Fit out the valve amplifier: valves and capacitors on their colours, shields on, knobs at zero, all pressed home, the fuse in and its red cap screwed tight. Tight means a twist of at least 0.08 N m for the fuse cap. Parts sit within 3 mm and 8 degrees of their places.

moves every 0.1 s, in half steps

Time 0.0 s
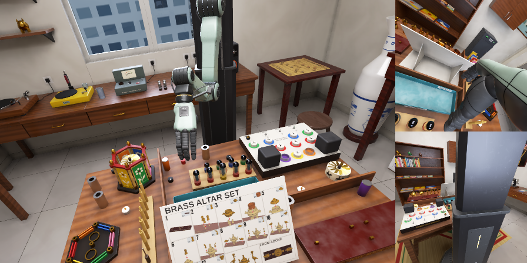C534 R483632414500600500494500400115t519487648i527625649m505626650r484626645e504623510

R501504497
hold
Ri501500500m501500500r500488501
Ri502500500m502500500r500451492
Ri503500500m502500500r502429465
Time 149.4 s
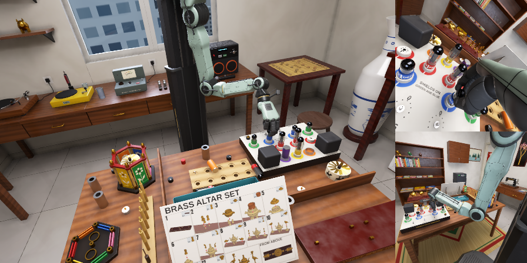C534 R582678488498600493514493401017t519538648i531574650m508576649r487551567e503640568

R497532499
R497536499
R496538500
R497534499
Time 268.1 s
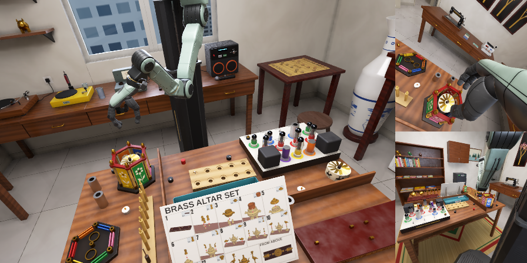C534 R418616439500600500402500480055t519519648i531593650m508593650r487548580e473615509

B521501548
B524501553
R504502498 B526501560
R507504496 B526501560
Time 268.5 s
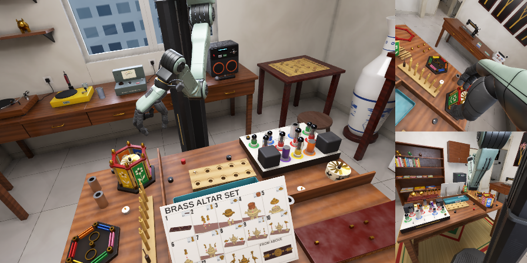C534 R452616423500600500407500464055t519519648i531593650m508593650r487548580e494615501

B527501562
B527502564
B527502565
B527502563
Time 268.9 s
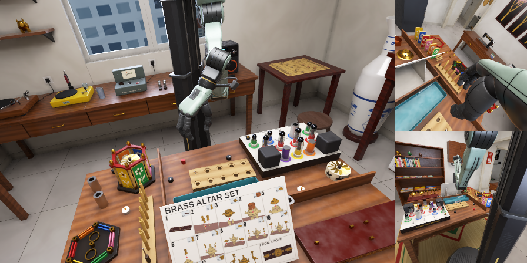C534 R495616411500600500416500446055t519519648i531593650m508593650r487548580e520615496

B526502560
B525501559
B524501555
B522501552
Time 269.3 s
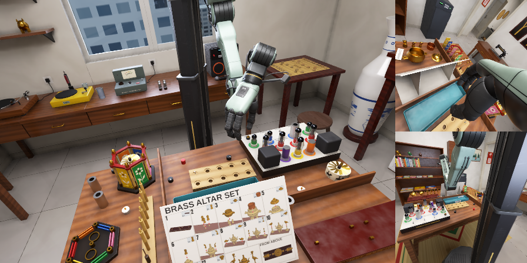C534 R535616408500600500427500431055t519519648i531593650m508593650r487548580e544615496

B519501548
B516501540
R499502498 B514501534
B511501527
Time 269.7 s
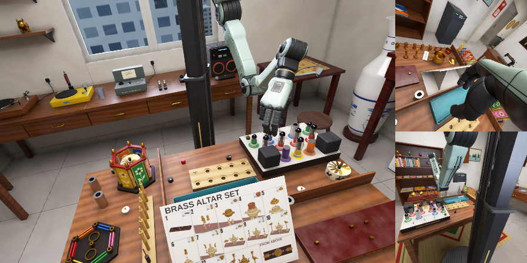C534 R563616411499600500437499423055t519519648i531593650m508593650r487548580e560615499

R494504492 B509500521
B505500512
R482512475
hold
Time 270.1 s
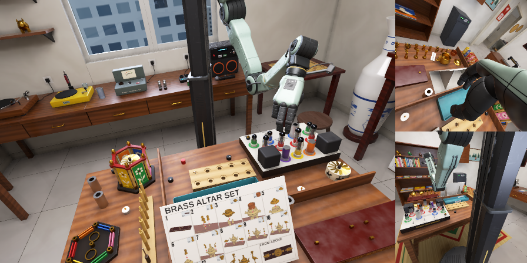C534 R571617411500600500440500420055t519519648i531593650m508593650r487548580e564614499

hold
hold
hold
hold
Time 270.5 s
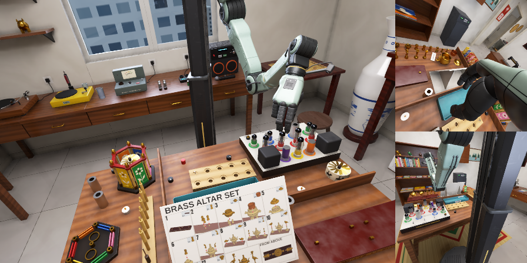C534 R571616413500600500440500420055t519519648i531593650m508593650r487548580e564614499

hold
R499502498
hold
hold
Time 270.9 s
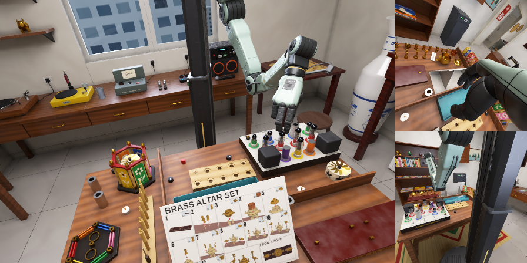C534 R571616412500600500440500420055t519519648i531593650m508593650r487548580e564614499

R500506496
R499516494e503518510
R500530496e503534510
R501542497e503546510
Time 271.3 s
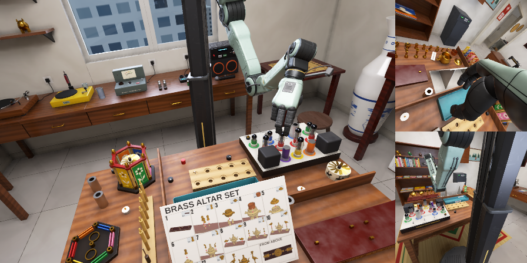C534 R571619412500600500440500420055t519519648i531593650m508593650r487548580e564617499

R501550497e502552512
R500554496e501554515
R498550496e502550512
R499542498e503548510
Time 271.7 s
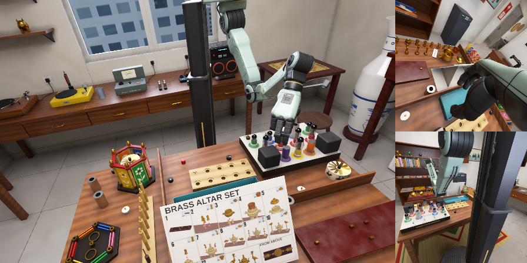C534 R571630412500600500440500420055t519519648i531593650m508593650r487548580e564627500

R501544497e503548510
R501544497e503548510
R500542496e503546510
R500534496e504542507
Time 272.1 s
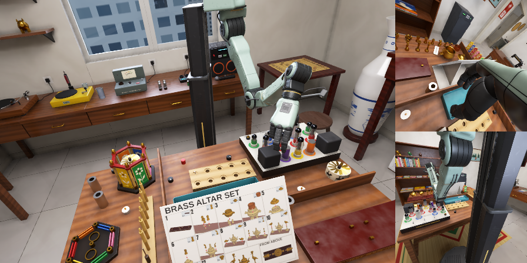C534 R571639412500600500440500420055t519519648i531593650m508593650r487548580e564636500

R500522496e505534502
hold
hold
hold
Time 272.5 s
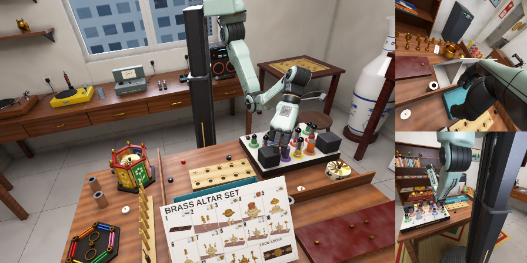C534 R571641412500600500440500420055t519519648i531593650m508593650r487548580e564640499

R499504498
hold
R501504488500498500500
R503504476500496500500
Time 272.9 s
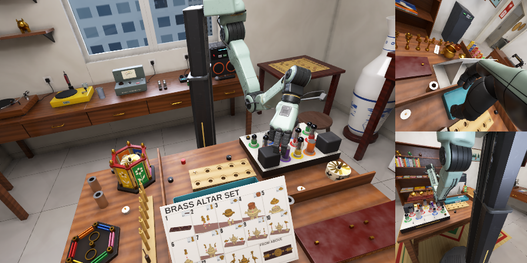C534 R571641412500600500440500420055t519519648i531593650m508593650r487548580e564639499

R503504455500490500500
R506506431500484500500
R507506415500482500500
R509504409499480498500
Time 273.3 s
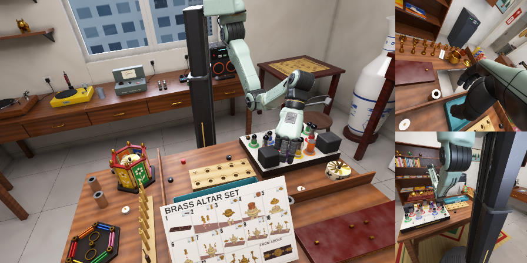C534 R572641398499600501449500414055t519519648i531593650m508593650r487548580e563633492

R506504422499482498500
R505504445497488499500
R504504469497494499500
hold
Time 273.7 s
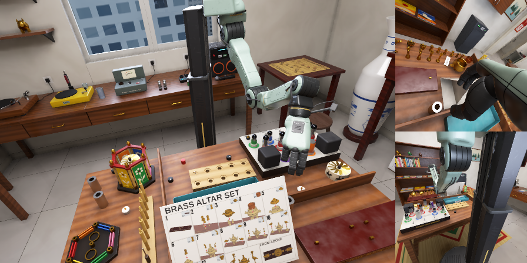C534 R573641386500600501457501410055t519519648i531593650m508593650r487548580e563626485

hold
R500504496
hold
R500502496
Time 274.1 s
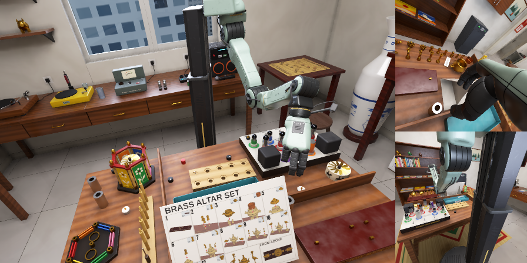C534 R573641386500600500457500410055t519519648i531593650m508593650r487548580e562626485

Re504518507
Re505524504
Re505526504
R500504496e505522504
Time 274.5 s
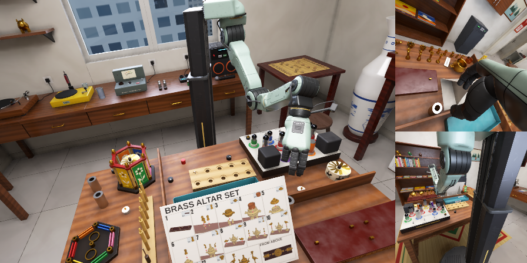C534 R573641386500600500457500410055t519519648i531593650m508593650r487548580e563629484

Re504518507
hold
hold
R500504496
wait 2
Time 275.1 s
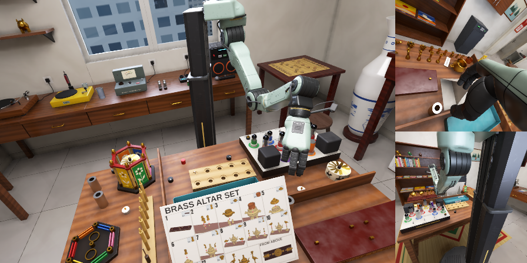C534 R573641386500600500457500410055t519519648i531593650m508593650r487548580e563629484

R505506502500510500500
R514512509500524500500
R520518512501534502500
R521524509501538502500
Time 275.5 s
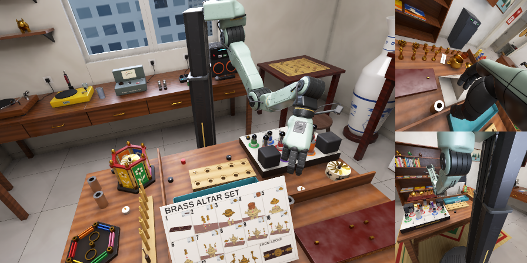C534 R575643389500600500443500418055t519519648i531593650m508593650r487548580e566629485

R514530506500538500500
R509538504500538500500
R507546501500538500500
R505554497501538502500
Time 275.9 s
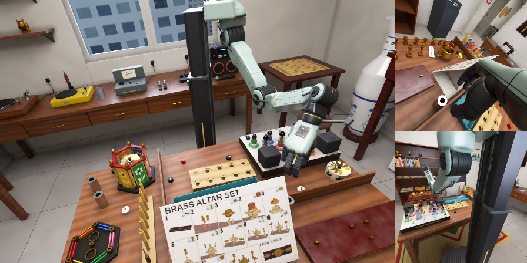C534 R578651390501600500422500438055t519519648i531593650m508593650r487548580e571627485

R499562494501536502500
R494572489500532500500
R493574486500524500500
R490576485500516500500
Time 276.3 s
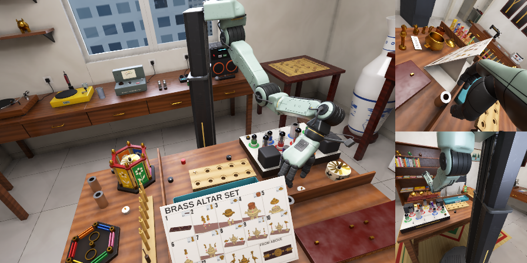C534 R577666390500600500409500459055t519519648i531593650m508593650r487548580e573622482

R489572483
R488566481
R490554481
R492544481
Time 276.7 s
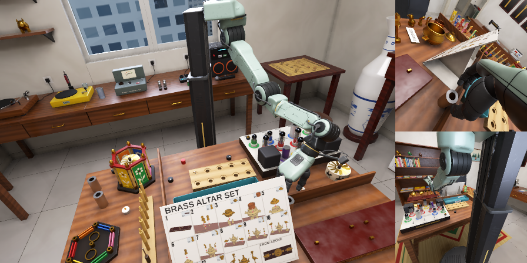C534 R574679387500600500408500462055t519519648i531593650m508593650r487548580e572620481

R496530484
hold
hold
hold
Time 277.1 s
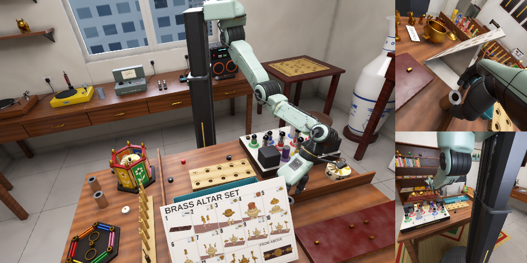C534 R573682386500600500408500462055t519519648i531593650m508593650r487548580e572619480

hold
hold
R500506491
R499506489
hold
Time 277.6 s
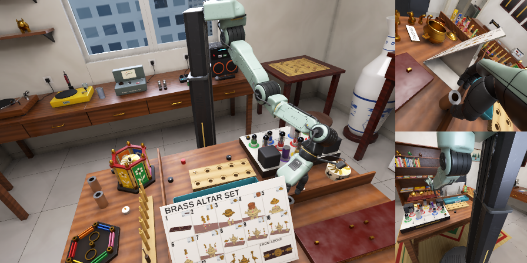C534 R573682386500600500408500462055t519519648i531593650m508593650r487548580e571619480

hold
hold
R502514490t500503500i500498500m500498500
R500526491500502500500t500505500
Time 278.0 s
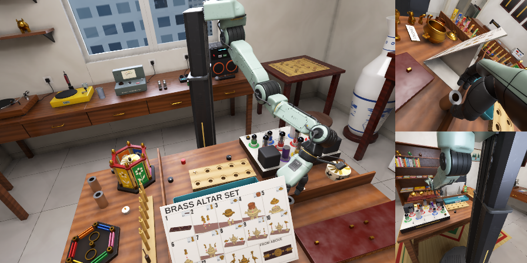C534 R573684386500600500408500462053t520520648i531592650m508592650r487548580e571618479

R501538488t501512499i500495499m500495499r500500497
R501546488500500500500t500501500i500499500m500499500r500500499
R502542487r500500501
R504532486r500500502
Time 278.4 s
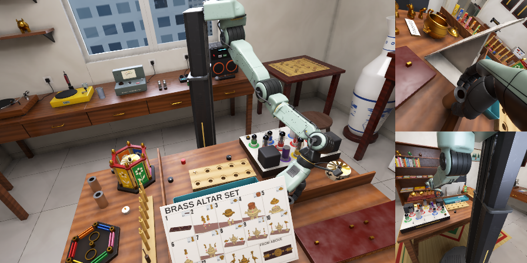C534 R573691386500600500407500462048t520524648i531590650m508590650r487548579e572615478

R504520486
hold
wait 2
Rt500502500i500498500m500498500
Rt500505500i500495500m500495500
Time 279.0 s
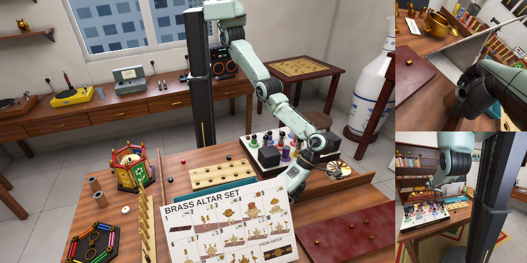C534 R573692386500600500407500462049t519523648i531590650m508590650r487548580e572614477

Ri500495500
Rt500504500i500495500m500495500
R503508485t500503500i500495500m500495500
Rt500499500i500494500m500495500
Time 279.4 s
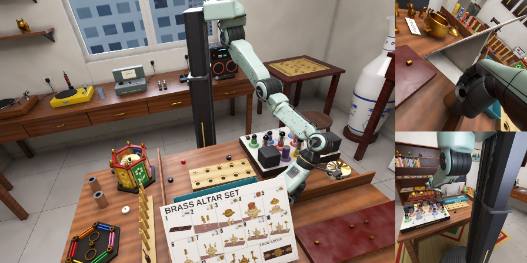C534 R573692386500600500407500462039t520527648i531584650m508585650r487548580e572614477

Rt500504499i500497499m500498499r500500499
Rt501518496i499493498m500494497r500500497
Rt503531491i498489496m499489495r500500496
Rt503533490i498486496m499487495
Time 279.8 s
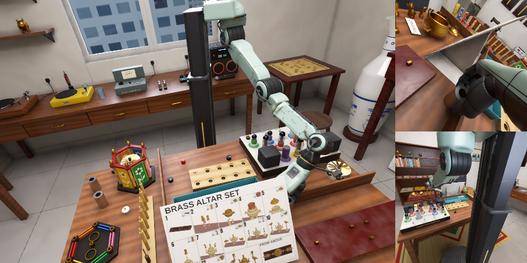C534 R573692386500600500407500462035t519529648i531583650m508583649r487549577e572614477

R504506486i498484496m499485495r500500496
R504496486
R505482488t504530491r500500497
R505464488r500501497
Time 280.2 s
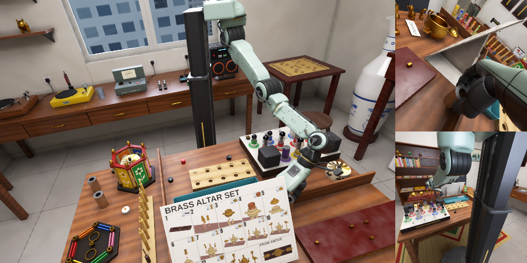C534 R573689386500600500407500462034t519530648i531583650m507583649r487549573e572616478

R508450489
R511436492r500501497
R516432496
R524434503503490501500r500501497
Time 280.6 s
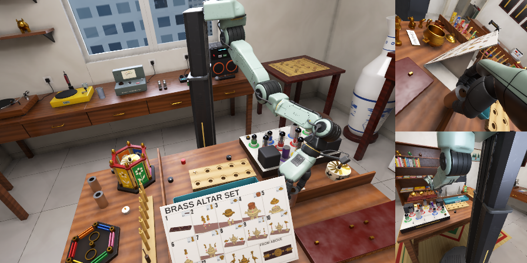C534 R575675386500600499407500462034t519530648i531583650m507583649r487550570e572618480

R531440506503482501500
R530466502500482500500
R533490498500484500500r500501499
R550500501503478501500
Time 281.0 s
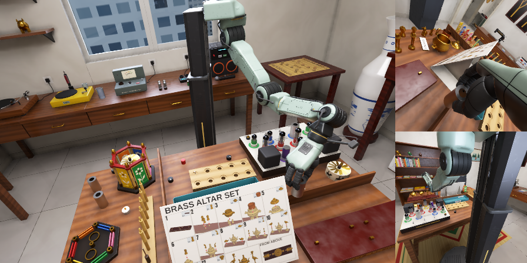C534 R582666388500600500413500450034t519530648i531583650m507583649r487551568e574622483

R569494502500470500500
R579492508500466500500
R581494516500464500500
R581494520500464500500
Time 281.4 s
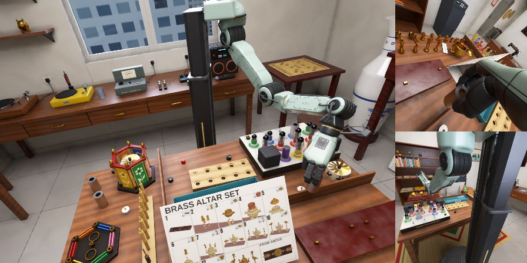C534 R598663391500600500429500430034t519530648i531583650m507583649r487551568e580626488

R578492524500464500500
R577492529502462499500
R573492536501462497500
R570494542501464497500
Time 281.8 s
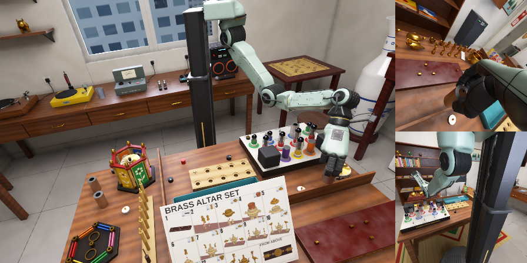C534 R615661398500600500452500412034t519530648i531583650m507583649r487551568e584631494

R567492546500464500500
R565492549500464500500
R560494554502464499500
R557492560502462499500
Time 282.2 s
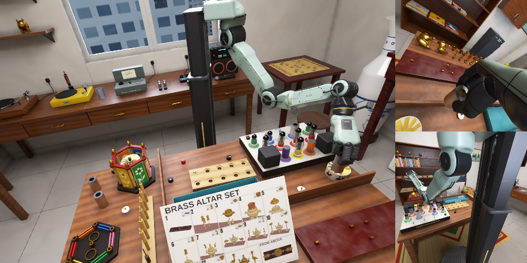C534 R630658410500600500478500402034t519530648i531583650m507583649r487551568e586637502

R554492564502462499500
R549492567502464499500
R544492570502464499500
R539494574502464499500
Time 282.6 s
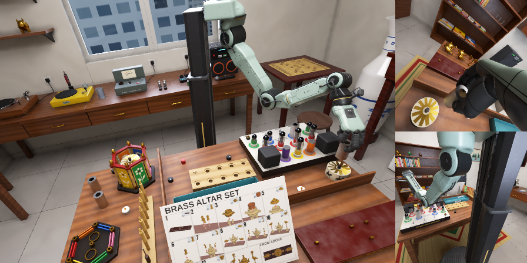C534 R641656426500600500507500400034t519530648i531583650m507583649r487551568e587643510

R536492576502462499500
R529492580502462499500
R523492583502464499500
R518492585503464501500
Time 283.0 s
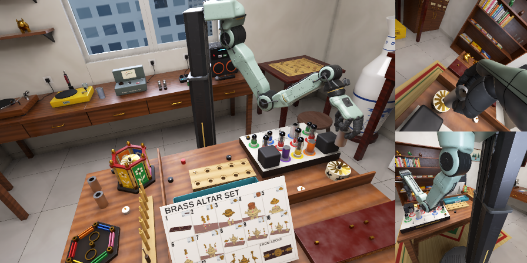C534 R648653445500600499535499406034t519530648i531583650m507583649r487551568e585650518

R514492586503464501500
R508492588503464501500
R500492590503462501500
R494492591504462498500
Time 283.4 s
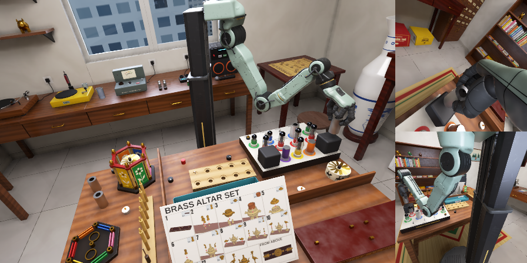C534 R649650465500600499561499421034t519530648i531583650m507583649r487551568e583655526

R489494590504464500500
R482500591503464501500
R478508591503464501500
R472524585503466501500
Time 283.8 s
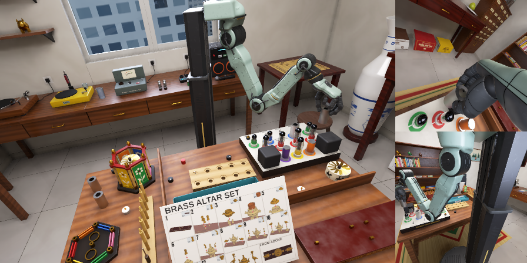C534 R646650487500600499581499441034t519530648i531583650m507583649r487551568e577660533

R471536574504470500500
R478534552504478500500
R486526530503486501500
R495516512
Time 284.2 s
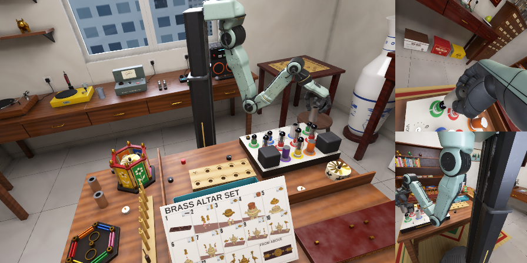C534 R641656500501600499590499456034t519530648i531583650m507583649r487551568e569665541

R498508501i498483495
hold
hold
R494504501503500501500
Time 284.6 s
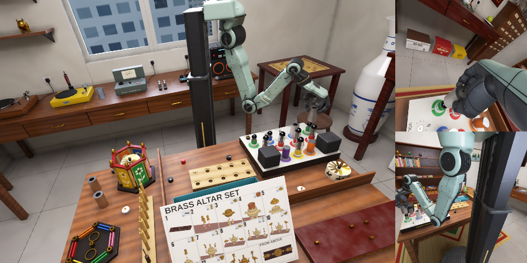C534 R641656500500600500590500456034t519529648i531582650m507582649r487551568e568665542

R491510505505500502500
R493522504
R498534501
R499546498
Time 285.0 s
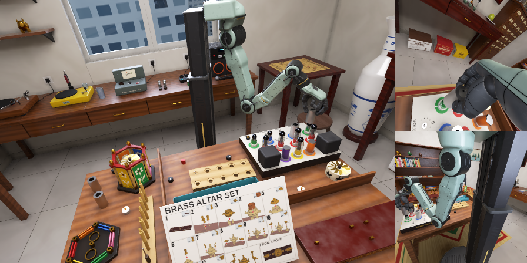C534 R639661501500600502590501456034t519529648i531582650m507582649r487551568e565666544

R499556498
R501558497
R501554497
R499544498
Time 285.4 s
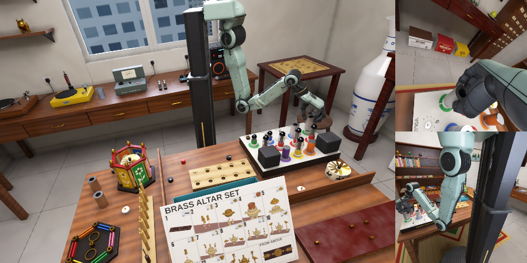C534 R639672501499600502590502457034t519529648i531582650m507582649r487551568e559669549

R499530498
R499518498m500487496
hold
R502516495
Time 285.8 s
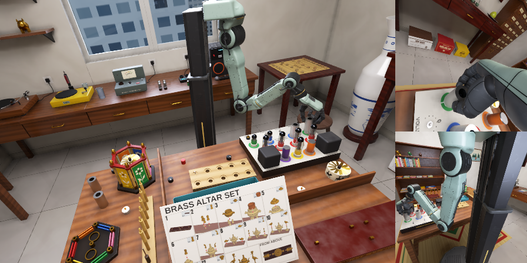C534 R639674502500600502590500457034t519529648i531582649m508582649r487551568e557669551

hold
hold
R500508496
R502500495
